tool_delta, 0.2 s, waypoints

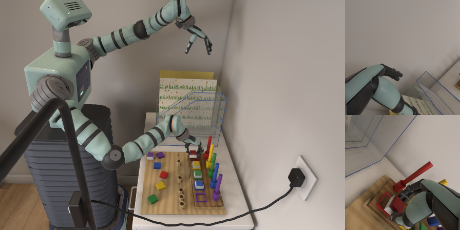R 134 734 818, 5 100 -1, 100 -5 -3, 28, tips 12 19 105, 20 59 106, 5 60 105. L 128 310 1006, 0 100 0, -100 0 -3, 81, tips 13 10 103, 18 -89 104, 3 -90 105. Camera 799, 3 54 84, 100 -5 0

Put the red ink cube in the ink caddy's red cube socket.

R510511506499501493486t501512498i499493499m500495499 L500500500
